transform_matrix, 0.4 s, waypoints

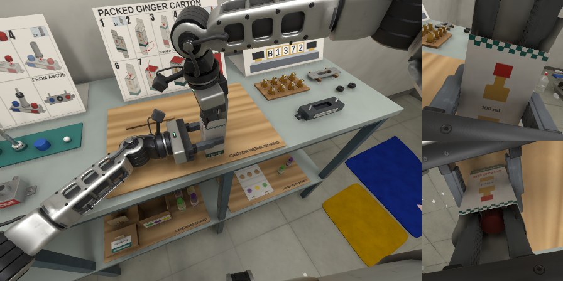R 439 -65 127, 2 -15 -99, 99 16 0, 25. L 440 -74 82, 17 -99 0, -99 -17 0, 55. Base. Head -9 51. Camera 115 -12 453, 62 -10 -78, -16 -99 0
right matrix: -0.163 0.986 0.025 0.439 0.974 0.165 -0.154 -0.065 -0.156 -0.001 -0.988 0.127; gripper: 0.025
left matrix: 0.004 -0.986 0.165 0.440 -0.001 -0.165 -0.986 -0.074 1.000 0.004 -0.001 0.082; gripper: 0.055
base: 0.000 0.000 0.000
head: -0.157 0.889

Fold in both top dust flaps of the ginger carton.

right matrix: -0.168 0.985 0.026 0.439 0.973 0.170 -0.155 -0.065 -0.157 -0.001 -0.988 0.126; gripper: 0.037
left matrix: 0.004 -0.986 0.166 0.441 -0.005 -0.166 -0.986 -0.074 1.000 0.003 -0.006 0.081; gripper: 0.045
head: -0.155 0.887
